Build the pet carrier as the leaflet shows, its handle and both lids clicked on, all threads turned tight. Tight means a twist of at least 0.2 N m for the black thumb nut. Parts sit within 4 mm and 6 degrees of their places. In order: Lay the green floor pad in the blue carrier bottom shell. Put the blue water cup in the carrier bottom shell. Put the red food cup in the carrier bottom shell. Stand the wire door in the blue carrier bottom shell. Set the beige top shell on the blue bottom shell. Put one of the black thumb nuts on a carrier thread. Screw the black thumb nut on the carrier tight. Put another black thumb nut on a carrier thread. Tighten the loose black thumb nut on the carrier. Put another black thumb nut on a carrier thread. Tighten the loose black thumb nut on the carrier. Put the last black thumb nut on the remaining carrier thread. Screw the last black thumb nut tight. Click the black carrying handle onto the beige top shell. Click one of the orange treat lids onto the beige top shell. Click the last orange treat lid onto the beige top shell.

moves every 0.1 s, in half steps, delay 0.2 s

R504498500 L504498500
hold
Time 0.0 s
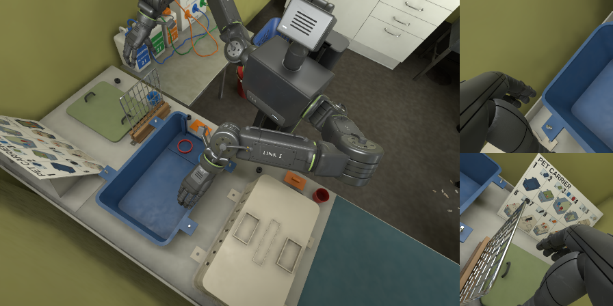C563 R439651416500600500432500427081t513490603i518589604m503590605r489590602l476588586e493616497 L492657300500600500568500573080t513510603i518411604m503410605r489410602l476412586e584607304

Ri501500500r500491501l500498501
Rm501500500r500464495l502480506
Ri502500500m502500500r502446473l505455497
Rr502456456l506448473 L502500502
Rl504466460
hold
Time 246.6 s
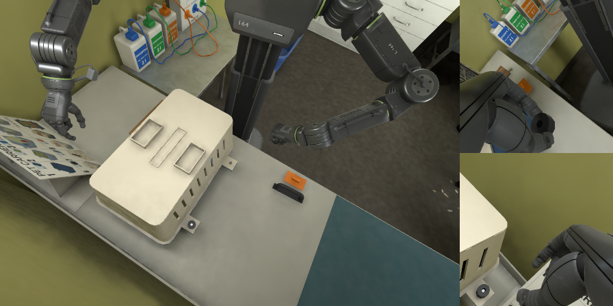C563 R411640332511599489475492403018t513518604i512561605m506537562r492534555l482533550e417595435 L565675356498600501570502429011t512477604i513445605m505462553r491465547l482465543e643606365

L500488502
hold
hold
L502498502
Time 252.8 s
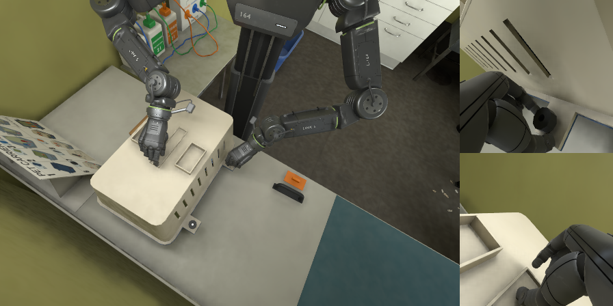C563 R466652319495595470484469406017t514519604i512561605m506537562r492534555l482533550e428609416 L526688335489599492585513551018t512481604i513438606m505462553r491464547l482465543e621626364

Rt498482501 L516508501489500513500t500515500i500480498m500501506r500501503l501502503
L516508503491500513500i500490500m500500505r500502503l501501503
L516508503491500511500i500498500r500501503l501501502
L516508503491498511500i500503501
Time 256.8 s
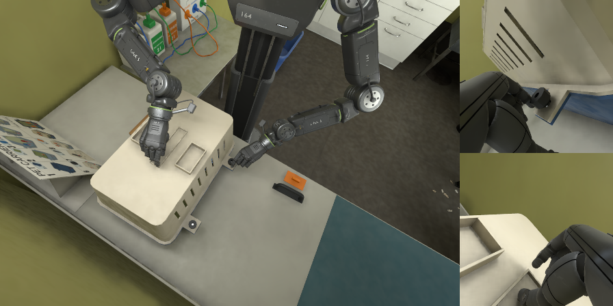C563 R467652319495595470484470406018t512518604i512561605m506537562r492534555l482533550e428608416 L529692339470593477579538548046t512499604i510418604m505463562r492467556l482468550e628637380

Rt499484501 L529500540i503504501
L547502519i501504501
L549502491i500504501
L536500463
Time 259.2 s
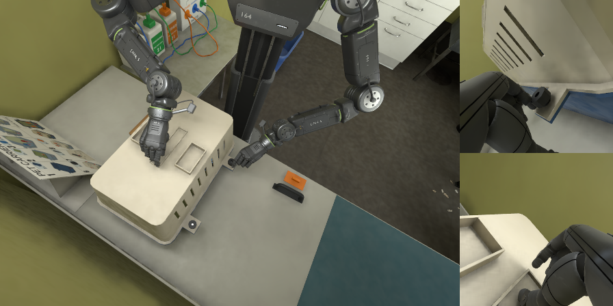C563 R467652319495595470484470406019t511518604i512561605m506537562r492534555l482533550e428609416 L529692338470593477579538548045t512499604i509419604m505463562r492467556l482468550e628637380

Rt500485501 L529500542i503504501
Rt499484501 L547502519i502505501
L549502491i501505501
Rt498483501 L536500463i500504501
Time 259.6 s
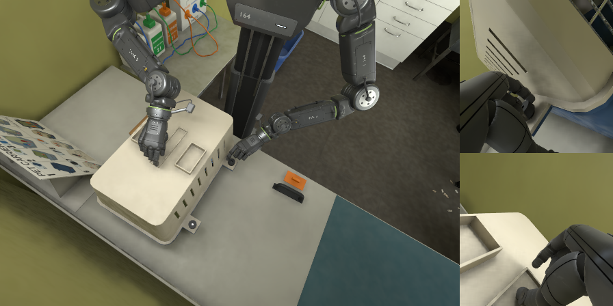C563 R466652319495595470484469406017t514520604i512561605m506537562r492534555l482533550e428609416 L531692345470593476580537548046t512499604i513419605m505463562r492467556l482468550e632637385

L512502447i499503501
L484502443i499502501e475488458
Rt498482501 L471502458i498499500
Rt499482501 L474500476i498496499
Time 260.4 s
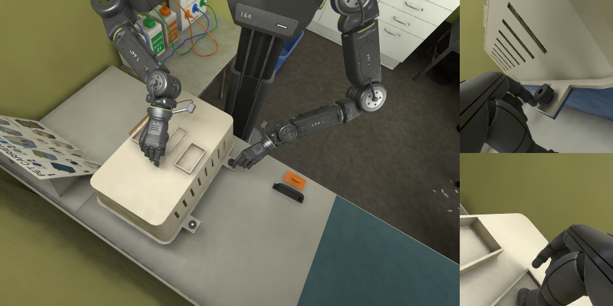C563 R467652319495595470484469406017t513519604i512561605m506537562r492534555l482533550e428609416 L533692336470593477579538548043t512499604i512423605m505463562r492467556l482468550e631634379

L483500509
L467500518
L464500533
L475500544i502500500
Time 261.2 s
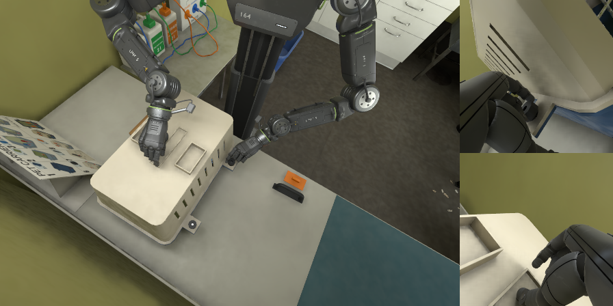C563 R466652319495595470484469406017t514519604i512561605m506537562r492534555l482533550e428608416 L530692345470593477580537548045t512499604i513420605m505463562r492467556l482468550e630638383

Rt498482500 L545502477i500504501
L525500454i499501500
L494500446i499498499
L473500452
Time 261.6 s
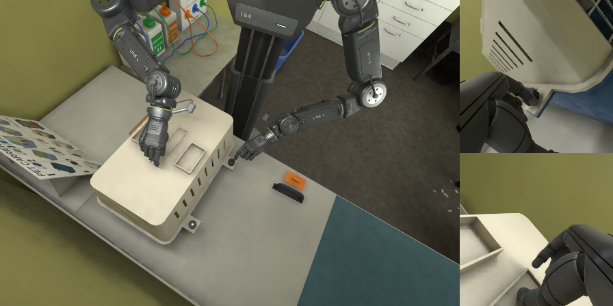C563 R467652319495595470484469406017t512519604i512561605m506537562r492534555l482533550e428609416 L536692342470593477579538548043t512499604i514424606m505463562r492467556l482468550e635635384

Rt499482501 L472500468
hold
hold
hold
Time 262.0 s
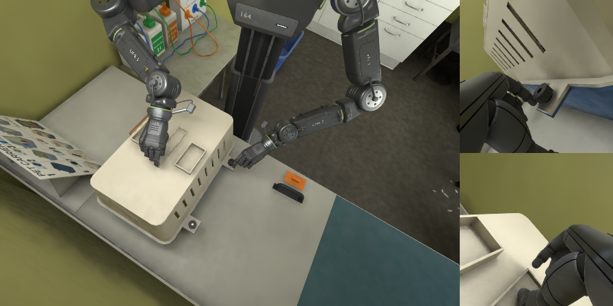C563 R467652319495595470484469406018t513519604i512561605m506537562r492534555l482533550e428609416 L533692336470593477580538548043t512499604i513423605m505463562r492467556l482468550e631635379

L498500500
hold
L488500505
L475500516
L468500528
Rt499483501 L471498540i500500501e487516511
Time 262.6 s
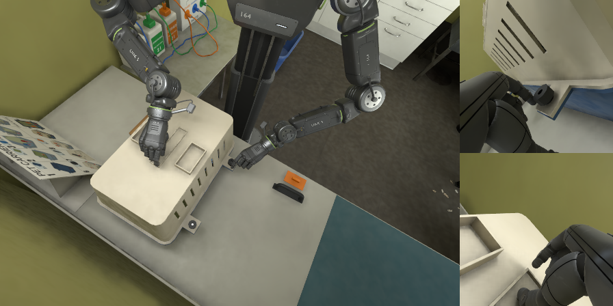C563 R467652319495595470484469406018t513519604i512561605m506537562r492534555l482533550e428609416 L532692336470593477579538548044t512499604i513422605m505463562r492467556l482468550e630635379

L485500547
L505500550
L529500538i502507501
L549500519i501508501
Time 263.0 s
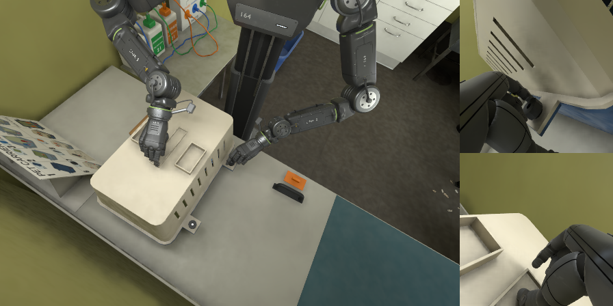C563 R466652319495595470484469406018t513519604i512561605m506537562r492534555l482533550e428608416 L528692343470593477579538548047t512499604i512416605m505463562r492467556l482468550e629638382

L549500491i500505500
L538502463
L510500447i499500500
L482500447i499498500
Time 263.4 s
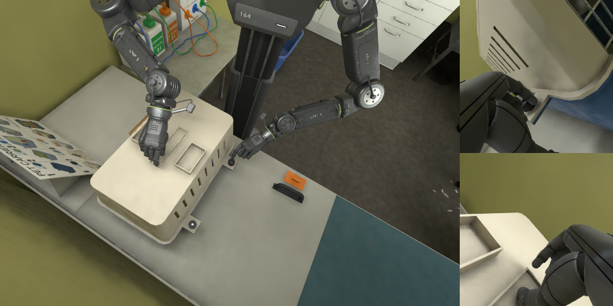C563 R467652319495595470484469406017t513519604i512561605m506537562r492534555l482533550e428609416 L535692344470593477580538548043t512499604i513424605m505463562r492467556l482468550e635635384

L469500460
L476500478i500498500
hold
hold
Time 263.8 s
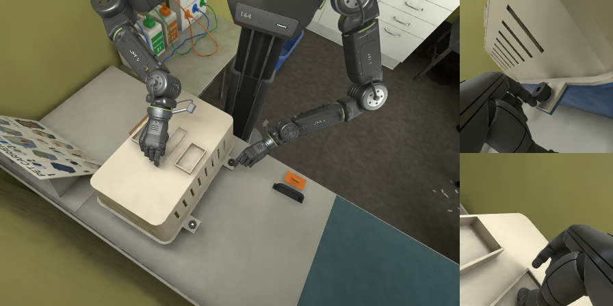C563 R467652319495595470484469406017t513519604i512561605m506537562r492534555l482533550e428609416 L533692336470593477580538548043t512499604i512423605m505463562r492467556l482468550e631634379

hold
hold
hold
L481500509
L465500518
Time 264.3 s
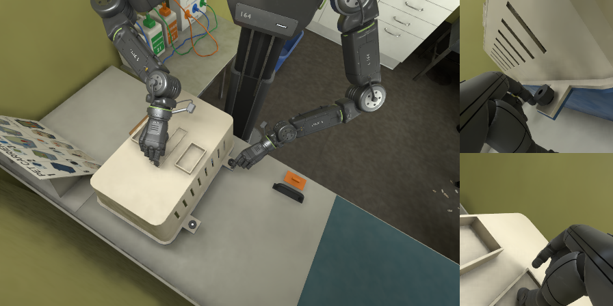C563 R467652319495595470484469406017t513519604i512561605m506537562r492534555l482533550e428609416 L533692336470593477580538548044t512499604i513422605m505463562r492467556l482468550e630634379

L464500535
L473500546
L497500550
L521500547i502505501
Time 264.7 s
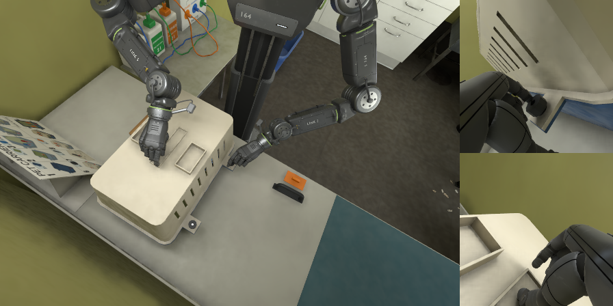C563 R467652319495595470484470406018t513519604i512561605m506537562r492534555l482533550e428608416 L528692340470593477579538548046t512499604i511418605m505463562r492467556l482468550e628637381

L544500529i501505501e540488521
L555500506
L544500475i500501500
L525500452i499499500
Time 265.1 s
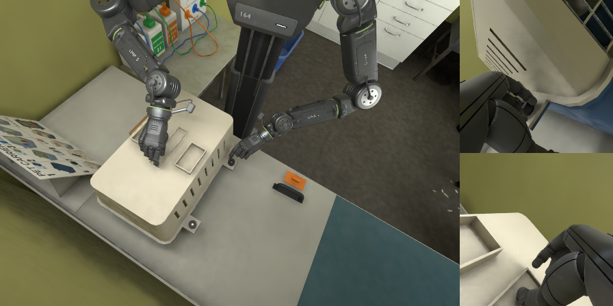C563 R467652319495595470484469406017t513519604i512561605m506537562r492534555l482533550e428609416 L533692346470593476580538548043t513499604i513423606m505463562r492467556l482468550e633636385

L494500444
L473502452
L470500470
hold
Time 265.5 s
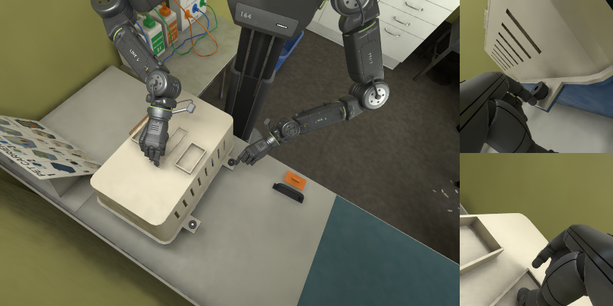C563 R467652319495595470484469406017t513519604i512561605m506537562r492534555l482533550e428609416 L534693337470593477579538548043t512499604i512423606m505463562r492467556l482468550e633634380

hold
L498500498
hold
hold
L492496501504494498500t500494500i500504499
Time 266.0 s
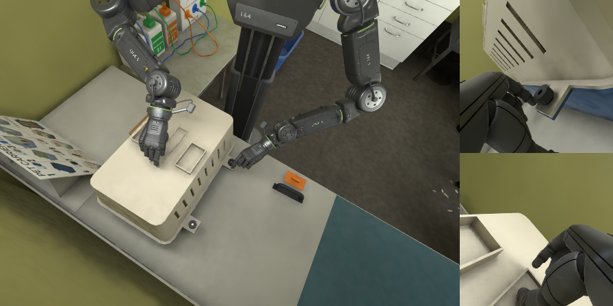C563 R467652319495595470484469406017t513519604i512561605m506537562r492534555l482533550e428609416 L533692336470593477580538548044t512499604i512422606m505463562r492467556l482468550e630634379

L486494499510488495500t500489500i500509499
L480492499514484493500t500488500i500511500
L480490499516482493500t500489500i500512500
L480492499516482493500t500492500i500505500
L482490499518482493500t500499500i500505500
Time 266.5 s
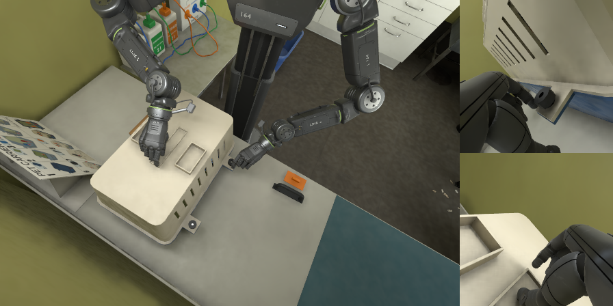C563 R467652319495595470484469406017t513519604i512561605m506537562r492534555l482533550e428609416 L530691336475595480577532556026t512487604i512433605m505463562r492467556l482468550e628635377

L482484501518482495500t500499500
L482478501518480495500i501503500
L482478499516480495500t501493499i502508499m500500499r500500499l500499499
L480484499516480497500t501487498i502514498m500500497r500500497l501500498
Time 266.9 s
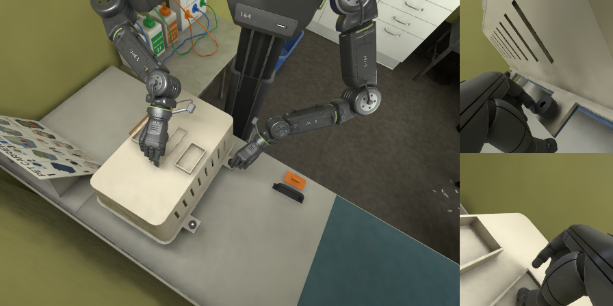C563 R467652319495595470484469406018t513519604i512561605m506537562r492534555l482533550e428609416 L528689336480597488571523567021t512485604i512438605m505463562r492467556l482468550e624635375

L482494499516482497500t501486497i502516496l501500498
L484502501518482497500t499503501i499497500m500500501r500500501l500500501e473504490
L486508503518480497500t499509502i499492501r500500502e473506492
L488512503518480499500t500509502i499489502
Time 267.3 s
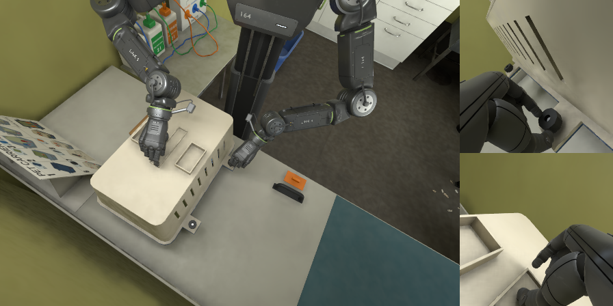C563 R467652319495595470484469406018t513519604i512561605m506537562r492534555l482533550e428609416 L525687336483598495563515576007t512475603i513447604m506464560r492467554l482467548e620636373

Li499489502
L494506500506492500500t501501500i500497501
Li500502500
hold
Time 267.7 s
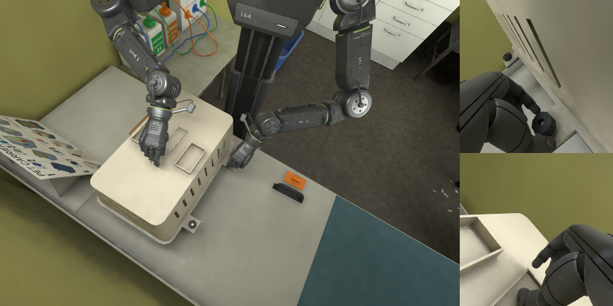C563 R466652319495595470484469406018t513519604i512561605m506537562r492534555l482533550e428609416 L524689336483599501556509582021t512483605i512435606m506463562r492467555l482467550e617637373

hold
Lt500496500i500504500
Lt500491500i501509500
Lt500495499i501506499
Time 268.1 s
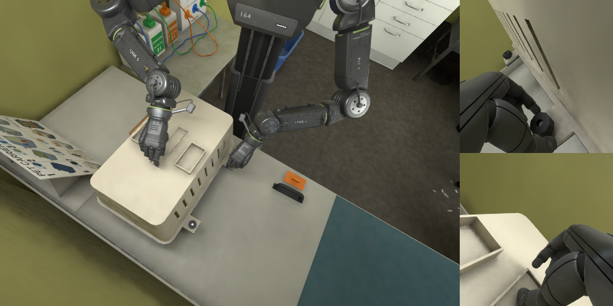C563 R467652319495595470484469406018t513519604i512561605m506537562r492534555l482533550e428609416 L524689336483599501556509583017t513481605i512440606m506463562r492467555l482467550e617637373

Lt501486496i502515496m500500499r500499499l501500499
Lt502476491i504525490m500500497r500500497l501500498
Lt503468486i505532485
Lm500500497l500500498
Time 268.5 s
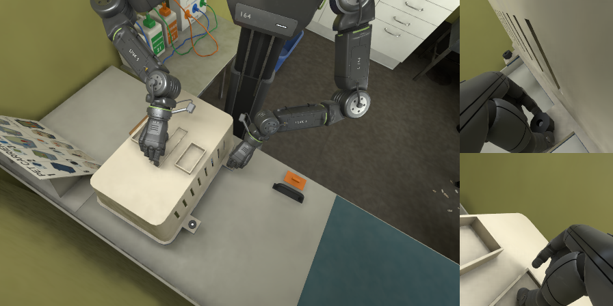C563 R467652319495595470484469406018t513519604i512561605m506537562r492534555l482533550e428609416 L524689336484599501556509583009t512476604i517444605m506463560r492466554l482467548e617637373

Lt506470486i501531484m500500497r500500498l500500498
Lt508470486r500500498
Li504530485m500500497r500500498l501499498
hold
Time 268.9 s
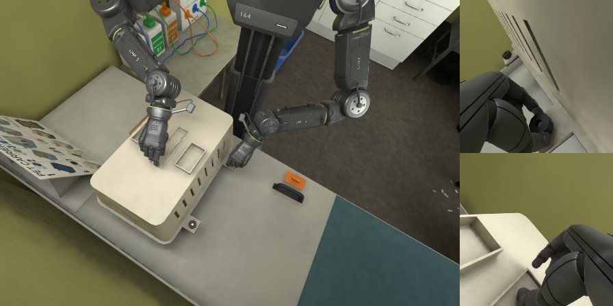C563 R466652319495595470484469406018t513519604i512561605m506537562r492534555l482533550e428609416 L524689336483599501556509582009t511476604i513445605m506463557r492467551l482467546e617637373

Lm500500498r500500498l500500498
hold
Lm500499498r500499498l500500498
Rt498483501
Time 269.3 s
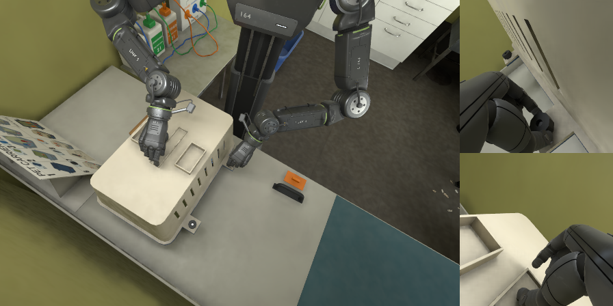C563 R466652319495595470484469406018t513519604i512561605m506537562r492534555l482533550e428609416 L524689336483599501556509582009t513476604i513445605m506463555r492467550l482467544e617637373

L502498498
hold
Lr500499499l500499500
hold
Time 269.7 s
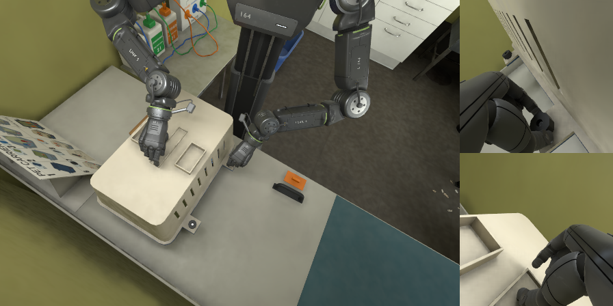C563 R467652319495595470484469406018t513519604i512561605m506537562r492534555l482533550e428609416 L524689336483599501556509582009t513476604i513445605m506462553r492466548l482466543e617637373

hold
L500498500500512500500
L500498500500524500500r499499499
L500500498500536500500
